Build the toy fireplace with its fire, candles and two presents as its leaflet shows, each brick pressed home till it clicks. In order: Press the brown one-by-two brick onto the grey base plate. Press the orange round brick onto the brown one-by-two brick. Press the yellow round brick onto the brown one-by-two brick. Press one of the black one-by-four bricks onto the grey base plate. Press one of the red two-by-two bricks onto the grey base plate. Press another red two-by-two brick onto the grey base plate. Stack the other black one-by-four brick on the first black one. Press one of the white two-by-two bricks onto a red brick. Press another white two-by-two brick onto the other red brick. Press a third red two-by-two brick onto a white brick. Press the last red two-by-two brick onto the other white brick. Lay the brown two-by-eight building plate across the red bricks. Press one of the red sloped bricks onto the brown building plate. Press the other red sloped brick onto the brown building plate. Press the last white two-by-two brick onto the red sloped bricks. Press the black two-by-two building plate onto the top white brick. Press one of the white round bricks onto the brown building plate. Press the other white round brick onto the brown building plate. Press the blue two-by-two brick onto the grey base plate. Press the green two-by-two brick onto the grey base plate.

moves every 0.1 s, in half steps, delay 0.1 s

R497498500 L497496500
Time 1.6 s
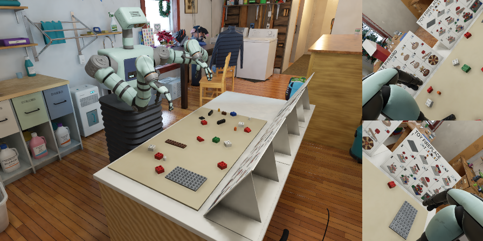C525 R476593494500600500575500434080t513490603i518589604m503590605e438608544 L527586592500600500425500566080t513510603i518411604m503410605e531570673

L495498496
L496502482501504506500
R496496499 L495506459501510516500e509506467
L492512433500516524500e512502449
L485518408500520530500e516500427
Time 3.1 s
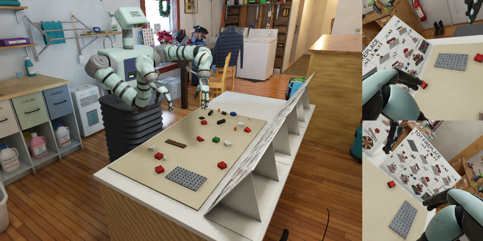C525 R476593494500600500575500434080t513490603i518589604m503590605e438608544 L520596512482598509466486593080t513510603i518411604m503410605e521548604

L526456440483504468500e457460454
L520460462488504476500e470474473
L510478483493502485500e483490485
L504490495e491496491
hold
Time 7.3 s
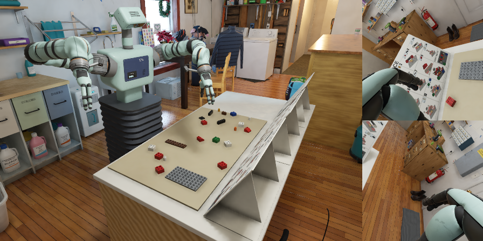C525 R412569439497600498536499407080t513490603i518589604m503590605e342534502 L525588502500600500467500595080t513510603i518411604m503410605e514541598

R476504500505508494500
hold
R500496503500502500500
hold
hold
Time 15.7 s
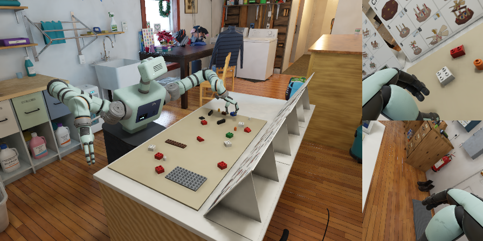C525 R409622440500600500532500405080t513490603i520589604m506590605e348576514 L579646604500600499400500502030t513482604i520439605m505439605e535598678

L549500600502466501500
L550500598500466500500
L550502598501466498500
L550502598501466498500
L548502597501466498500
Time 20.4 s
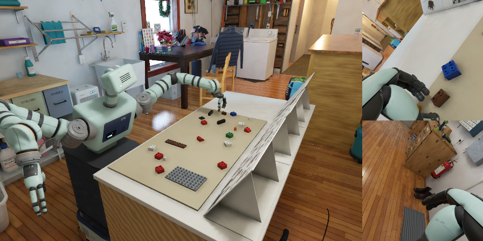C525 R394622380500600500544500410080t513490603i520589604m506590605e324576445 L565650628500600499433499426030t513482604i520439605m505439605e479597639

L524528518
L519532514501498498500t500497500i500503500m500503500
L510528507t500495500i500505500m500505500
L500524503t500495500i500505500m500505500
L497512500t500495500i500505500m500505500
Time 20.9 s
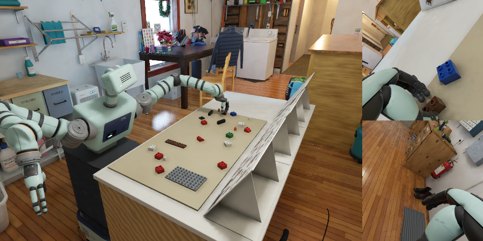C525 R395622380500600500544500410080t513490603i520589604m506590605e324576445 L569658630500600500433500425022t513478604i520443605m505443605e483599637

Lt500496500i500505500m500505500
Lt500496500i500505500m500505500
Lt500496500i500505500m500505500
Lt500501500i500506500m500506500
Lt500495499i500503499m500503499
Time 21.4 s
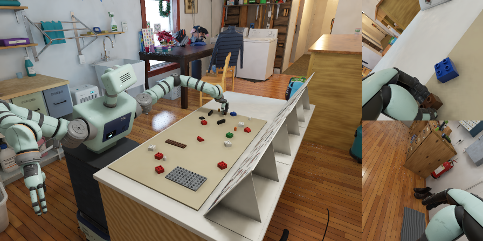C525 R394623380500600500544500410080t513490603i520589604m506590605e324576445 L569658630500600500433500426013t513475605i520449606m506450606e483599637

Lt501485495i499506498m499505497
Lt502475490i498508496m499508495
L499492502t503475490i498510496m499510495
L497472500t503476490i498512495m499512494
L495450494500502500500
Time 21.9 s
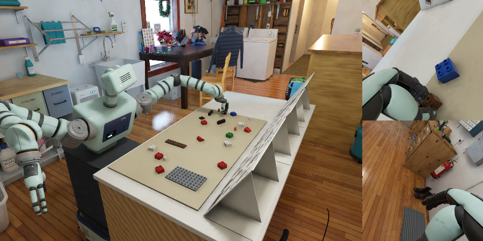C525 R395622380500600500544500410080t513490603i520589604m506590605e324576445 L569655630500600500433500426010t513472604i520449605m504450605e482599637

L485444467500514500500m500512494
L474450437500528500500
L466470414500540500500
L463490401500546500500
L460498399499550502500
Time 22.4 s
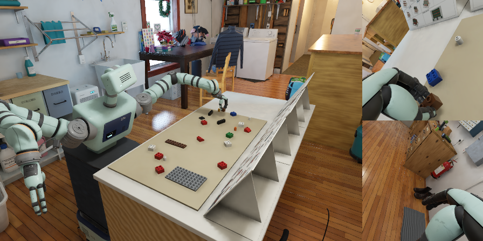C525 R394623379500600500544500410080t513490603i520589604m506590605e324576445 L562647612501600500415501447010t513472604i520450605m506450605e478596639

L458500398499552502500
L458500398499550502500
L459500396499550502500
L459502396499552502500
L459502396499552502500
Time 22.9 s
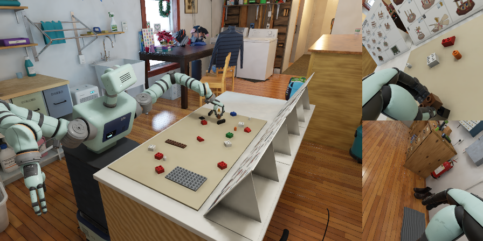C525 R394623379500600500544500410080t513490603i520589604m506590605e324576445 L551647584500600501400500493010t513472604i520450605m506450605e478596639

L458500398497552500500
L458500398497552500500
L458500398499550502500
L459500396499550502500
L459500396499552502500e544510460
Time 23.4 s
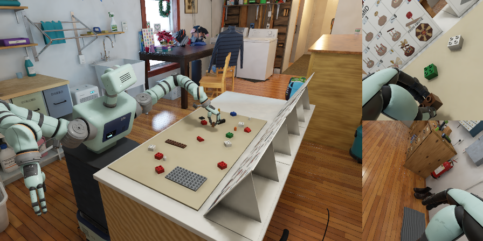C525 R394623379500600500544500410080t513490603i520589604m506590605e324576445 L540648556500600501408500540010t513472604i520450605m506450605e487599633

L459500396497552500500
L458500398497552500500
L458500398499550502500
L459500396499550502500
L459500396497552500500
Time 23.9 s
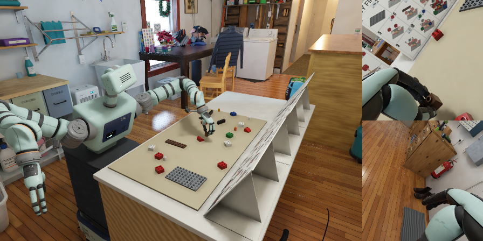C525 R394623379500600500544500410080t513490603i520589604m506590605e324576445 L529649527500600501438499579010t513472604i520450605m506450605e500602618

L458500398497552500500
L458500398499550502500
L460500399500550500500
L460500399498550499500
L460500399497550500500e521522399
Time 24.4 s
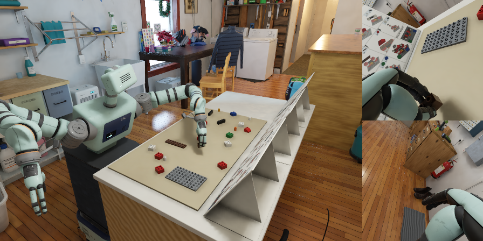C525 R394623379500600500544500410080t513490603i520589604m506590605e324576445 L518649498500600502482498598010t513472604i520450605m506450605e509608594

L458500398497550500500
L458500398497550500500
L460500399497550500500
L460500399498550499500
L460500399498550499500
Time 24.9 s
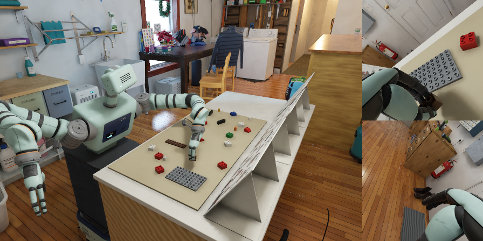C525 R394623379500600500544500410080t513490603i520589604m506590605e324576446 L507650470500600501530499595010t513472604i520450605m506450605e509614563

L460500405497548500500
L465504415497542500500
L477514446498526499500
L488526479498510499500
L496518495498502499500
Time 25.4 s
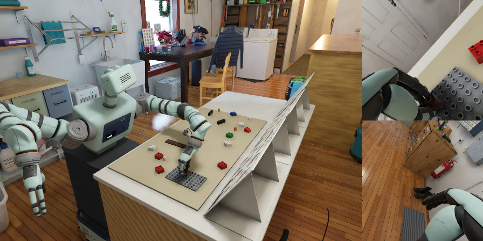C525 R394623379500600500544500410080t513490603i520589604m506590605e324576446 L499653451499600501558500581010t513472604i520450605m506450605e499619539

hold
hold
hold
hold
L499496504
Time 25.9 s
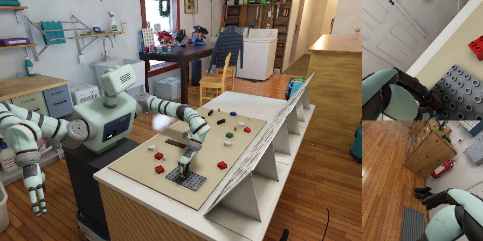C525 R394623379500600500544500410080t513490603i520589604m506590605e324576446 L499654451499600501558500581010t513472604i520450605m506450605e499619538

L500496507
hold
hold
hold
L499500504496502502500
L499504504495502504500
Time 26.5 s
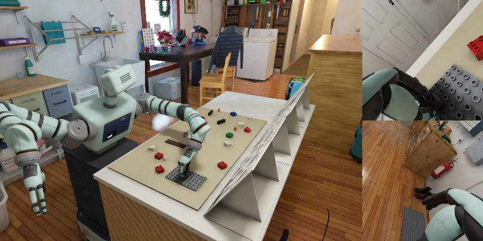C525 R394623379500600500544500410080t513490603i520589604m506590605e324576446 L499655451499600500559501581010t513472604i520450605m506450605e499620539

L499506504496502502500
L499506502
L499506502
L498508503
L498512503
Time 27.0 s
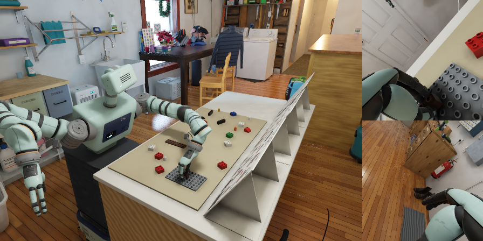C525 R394623379500600500544500410080t513490603i520589604m506590605e324576446 L499656451498600498559503581010t513472604i520450605m506450605e499622540

L500514503
L499512504
hold
hold
hold
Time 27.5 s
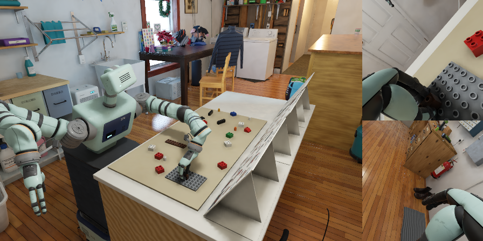C525 R394623379500600500544500410080t513490603i520589604m506590605e324576445 L499657451498600498559503581009t513472604i520450605m506450605e499622540

L500478503
L500450503e496466492
L498438503
L496446505
L496468505
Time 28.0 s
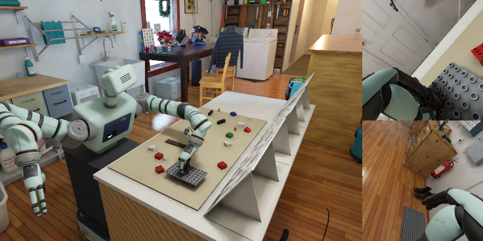C525 R394623379500600500544500410080t513490603i520589604m506590605e324576446 L500647451498600498559503581010t513472604i520450605m506450605e499615539

L498488503
hold
hold
hold
hold
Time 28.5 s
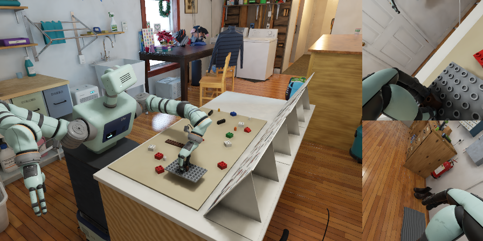C525 R394623379500600500544500410080t513490603i520589604m506590605e324576446 L499646451498600498559503580010t513472604i520450605m506450605e499615539

B499504500
B498512500
B497520500
B496528500
B495536500
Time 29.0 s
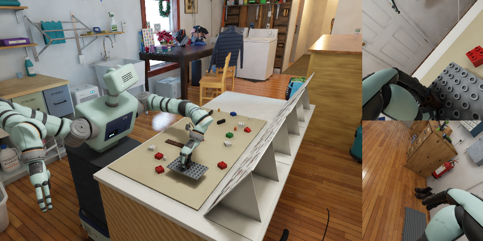C525 R398623387500600500544500410080t513490603i520589604m506590605e327576454 L503646459498600498559503581010t513472604i520450605m506450605e503615547

B494543500
B492549500
B491554500
B491559500
B491563500
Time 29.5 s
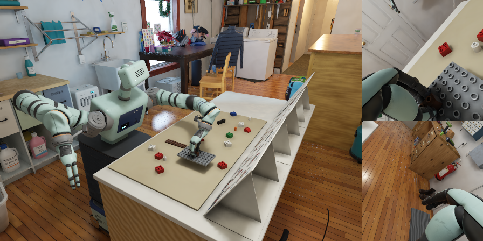C525 R409623413500600500544500410080t513490603i520589604m506590605e339576480 L515646485498600498559503580010t513472604i520450605m506450605e514615573

B490565501
B490567501
B490568500
B490568500
B490566500
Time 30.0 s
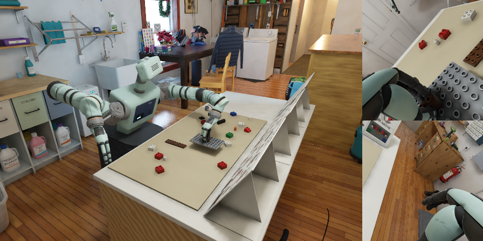C525 R426623447500600500545500410080t513490603i520589604m506590605e355576513 L531646519498600498559503581010t513472604i520450605m506450605e530615607

B490563500
B490560500
B491556500
B493551500
B494544500
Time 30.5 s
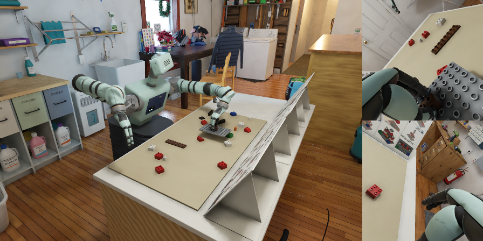C525 R439622477500600500544500410080t513490603i520589604m506590605e369576543 L544646549498600498559503581010t513472604i520450605m506450605e543615637

B494537500
B495530500
B497523500
B498514500
B499506500
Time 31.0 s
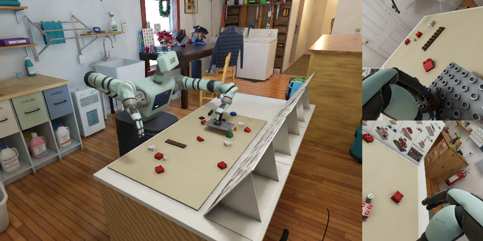C525 R446622492500600500544500410080t513490603i520589604m506590605e375576557 L551646564498600498559503581010t513472604i520450605m506450605e550615651

hold
hold
hold
hold
hold
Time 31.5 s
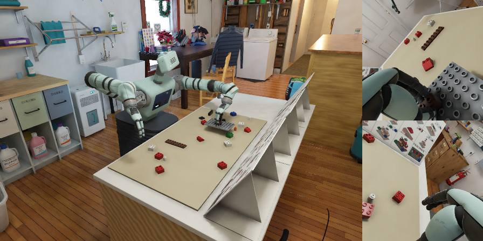C525 R446623491500600500544500410080t513490603i520589604m506590605e375576558 L551646563498600498559503581010t513472604i520450605m506450605e550615651

hold
hold
L496498502500486500500
L495498504500472500500
L495498504500462500500
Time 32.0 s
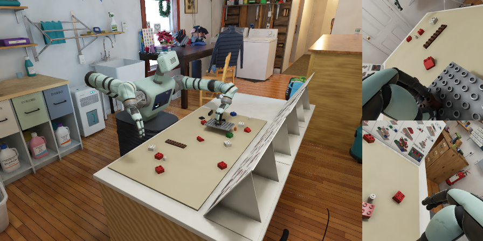C525 R446623491500600500544500410080t513490603i520589604m506590605e375576557 L550646563498600498550502586010t513472604i520450605m506450605e552614654

L493500503500452500500
L492500501500448500500
L492500501499446502500
L492500501499444502500
L493500503500444500500
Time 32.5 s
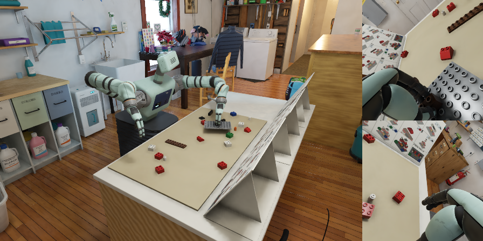C525 R446623491500600500544500410080t513490603i520589604m506590605e375576557 L549647563499600498503502600010t513472604i520450605m506450605e555608660

L492500501500444500500e489456495
L492500501500442500500
L492500501500442500500
L492500501500444500500
L492500501500444500500
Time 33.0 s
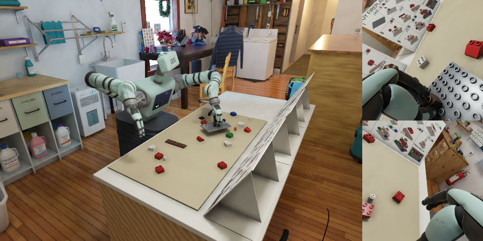C525 R446623491500600500544500410080t513490603i520589604m506590605e375576558 L547649562500600498450502587010t513472604i520450605m506450605e550596657

L492500501500444500500
L494502501500448500500
L494504501500454500500
L493514503500472500500
L493522503500490500500
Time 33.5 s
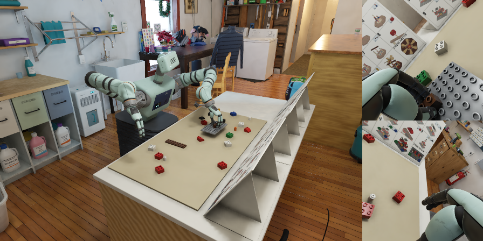C525 R446623491500600500544500410080t513490603i520589604m506590605e375576558 L545651562501600498418502558010t513472604i520450605m506450605e543592649

L496516502
hold
hold
hold
L500502503
L502508504
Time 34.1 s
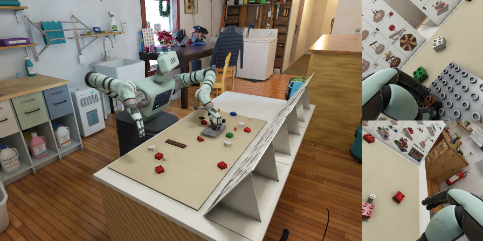C525 R446623491500600500544500410080t513490603i520589604m506590605e375576558 L545654562501600498418502557010t513472604i520450605m506450605e543593648

L502510504499500502500
L500508503
L499506504
L499504504
hold
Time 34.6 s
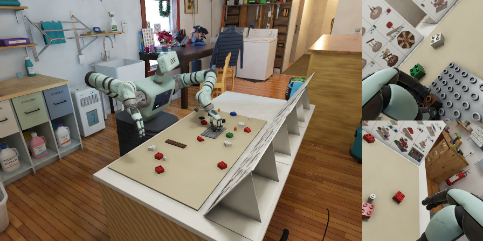C525 R446623491500600500544500410080t513490603i520589604m506590605e375576558 L545657562500600498418501557010t513472604i520450605m506450605e543595648

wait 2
Lt501488496i499506498m499506498
Lt500499500i500500501m500501500
Lt500501500i500499500m500499500
Lt500501500i500499500m500498500
Lt500502499i500498499m500498499
Lt500502500i500497500m500497500
L499496502t500505500i500493500m500494500
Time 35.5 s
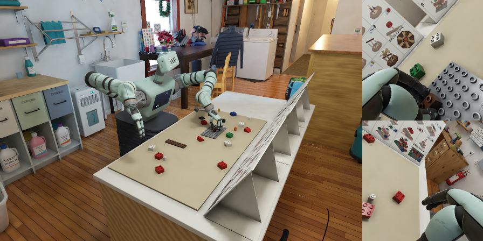C525 R446623491500600500544500410080t513490603i520589604m506590605e375576557 L545657562500600498418501557015t513475604i520447605m506448605e544595648

Lt500506500i500495500
Lt500503500
hold
L499496504
hold
hold
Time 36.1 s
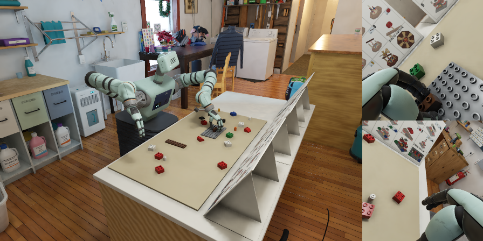C525 R446623491500600500544500410080t513490603i520589604m506590605e375576558 L545657562500600498418501557025t513480604i520442605m506442605e543595648

hold
L499486502
L499466502
L515458511
L542460521500504500500
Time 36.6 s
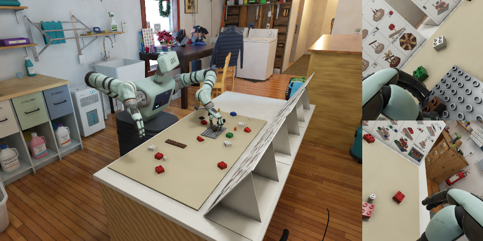C525 R446623491500600500544500410080t513490603i520589604m506590605e375576558 L547652563500600498418501557025t513480604i520442605m506442605e544592650

L566470531503508500500
L581482539503508500500
L582490537500508500500t500502500i500497500m500497500e528512540
L577492534500508500500
L562492530503506500500
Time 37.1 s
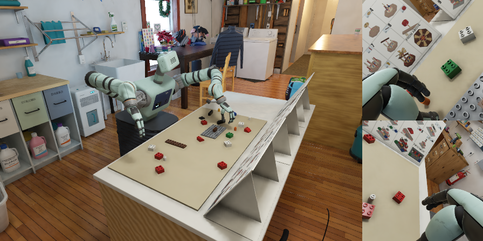C525 R446622491500600500544500410080t513490603i520589604m506590605e375576557 L568647571500600499423500563028t513481604i520440605m506440605e551594662

L544494522
L525494513500502500500
L510496507
hold
L498496503
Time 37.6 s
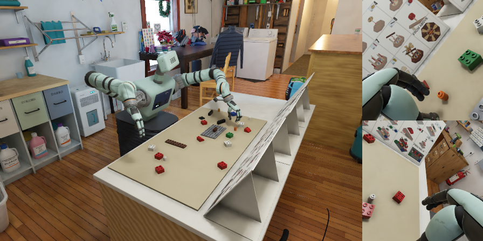C525 R446623491500600500544500410080t513490603i520589604m506590605e375576557 L574647574500600500424500565030t513482604i520439605m506439605e553595664

hold
L502504494
L507516480
L510528473
L510534473
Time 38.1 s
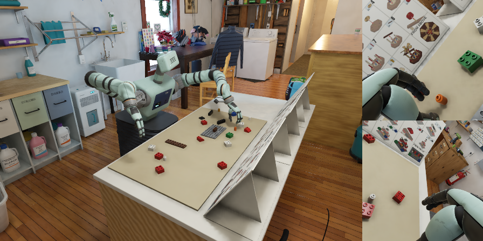C525 R446623491500600500544500410080t513490603i520589604m506590605e375576557 L576651570500600500424499565030t513482604i520439605m506439605e552599660

L506534482t500495500i500505500m500505500
L502530494
L500518500i500505500m500505500
L498508503t500496500i500505500m500505500
Li500505500m500505500
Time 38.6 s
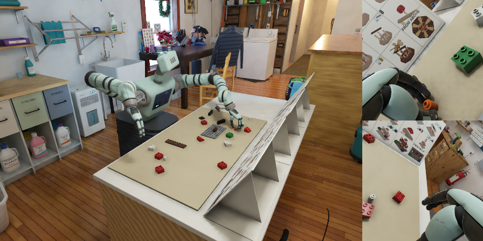C525 R446623491500600500544500410080t513490603i520589604m506590605e375576557 L577658567500600500424500565019t513477604i520445605m506445605e552603657

Lt500497500i500505500m500505500
Lt500497500i500505500m500505500
Lt500497500i500505500m500505500
Lt500501500i500505500m500503500
Lt500496499i500502499m500502499
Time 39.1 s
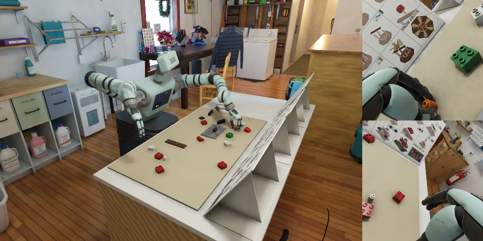C525 R446623491500600500544500410080t513490603i520589604m506590605e375576557 L577658567500600500424500565011t513475605i520452606m506451606e552603657

Lt501488496i499504498m499504497
Lt502481493i498506497m499507496
Li498507497
L498484503i498508497m500508497
L493464503t501484495i499509497
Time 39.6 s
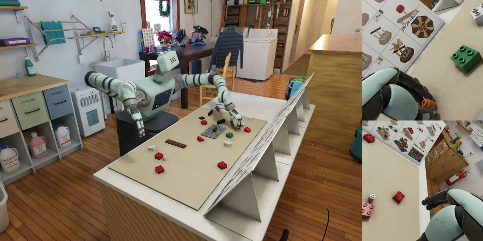C525 R446623491500600500544500410080t513490603i520589604m506590605e375576557 L576656567500600500424500565008t513472603i520451605m506451605e552603657

L471456496500506500500m499508496
L437462489500516500500
L413470484500522500500
L404476482500522503500e485478484
L404478482500522503500
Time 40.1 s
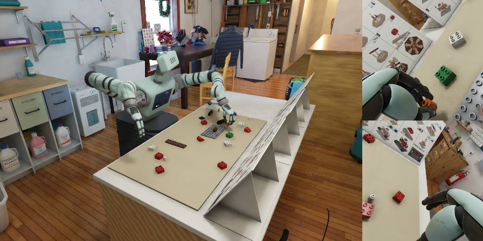C525 R446623491500600500544500410080t513490603i520589604m506590605e375576557 L559648563500600500434500575007t513472604i521452605m504452605e549596656

L411480483500522503500
L434490489500516503500
L464512496
L486518499499502502500
hold
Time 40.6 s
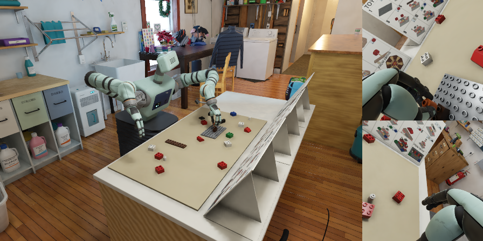C525 R446623491500600500544500410080t513490603i520589604m506590605e375576557 L544649560498600501443499582007t513472604i521452605m504452605e547595652

L500500503
hold
Li497509496
L498498503
L498504506496500499500
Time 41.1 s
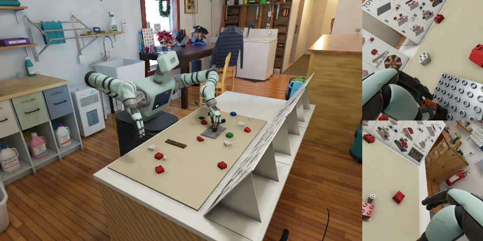C525 R446623491500600500544500410080t513490603i520589604m506590605e375576557 L544649560498600500443499582007t513472604i520452605m504452605e547596652

L499506509
L501506508
hold
L496500502
L496502499
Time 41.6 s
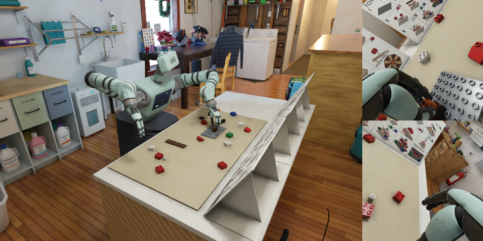C525 R446623491500600500544500410080t513490603i520589604m506590605e375576557 L544651561499600498443501582007t513472604i519452605m504452605e548596654

L500502497
L502502497
L504502501
L504502505
L501502506
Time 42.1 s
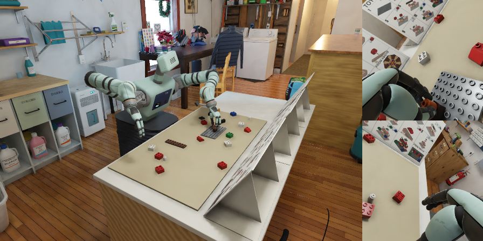C525 R446623491500600500544500410080t513490603i520589604m506590605e375576557 L544651560498600498443500582007t513472604i519452605m504452605e548597653

L499506504
L498512503
L498514503t500484494
L498512503500500500500
hold
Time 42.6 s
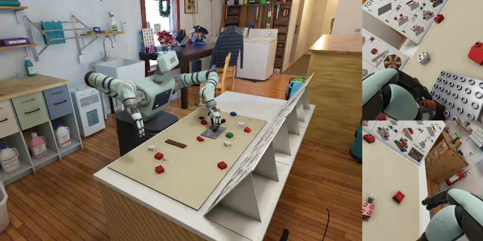C525 R446623491500600500544500410080t513490603i520589604m506590605e375576557 L544652560499600498443502582007t512472604i519452605m504452604e548597653

hold
hold
L499506504m501507498
L499502504
hold
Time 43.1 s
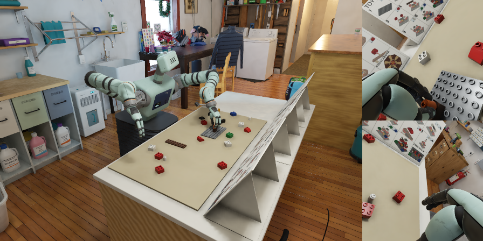C525 R446623491500600500544500410080t513490603i520589604m506590605e376576557 L544651560499600498443501582008t512472604i519452605m505451605e548597653

hold
L498500503
L497496500503500500500
L497492498510500497500
L496490495515500496500
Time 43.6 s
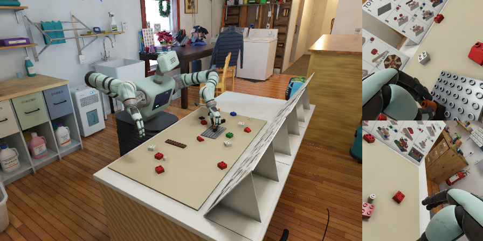C525 R446623491500600500544500410080t513490603i520589604m506590605e375576557 L544651560500600501443499582008t511472604i519452605m505451606e547596652

L495490496511500498500
hold
hold
Lt503484494
hold
